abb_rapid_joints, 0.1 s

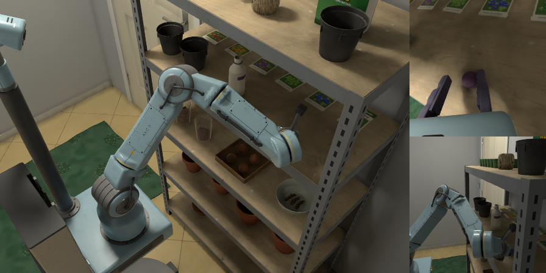R joints 1 36 -65 99 55 111 27, 556 -251 31, 75 43 -51, 51 -86 1, 48. Torso joints 537. Base. Camera -172 -716 901, 44 52 -73, 76 -65 -2
MoveAbsJ [0.8,35.8,-64.5,99.0,55.1,110.9,26.9], vmax, fine, tool0;
g_MoveTo 47.5;
Set_torso [536.9];
Set_base [0.0,0.0,0.0];

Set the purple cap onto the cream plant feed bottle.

MoveAbsJ [0.6,36.5,-64.0,100.2,56.2,110.2,25.9], vmax, fine, tool0;
Set_base [0.1,0.1,0.0];
